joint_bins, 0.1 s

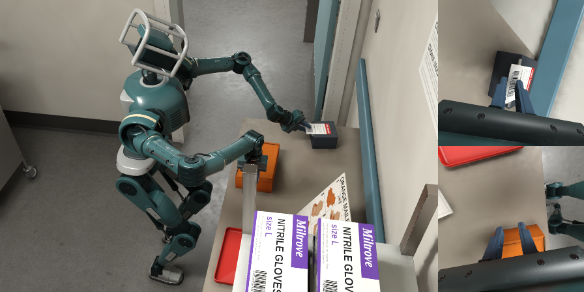R joints 104 40 -108 103 -81 79 -30, 455 -169 145, -1 0 -100, -100 -1 1, 28. L joints 84 35 -109 85 -150 68 2, 649 264 82, 70 37 -61, 61 12 78, 16. Torso joints 362. Base. Camera 606 -1357 1410, -17 72 -67, 98 20 -3

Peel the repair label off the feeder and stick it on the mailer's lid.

126 127 127 127 127 126 128 65 127 127 128 126 128 127 127 1 132 128 128 128
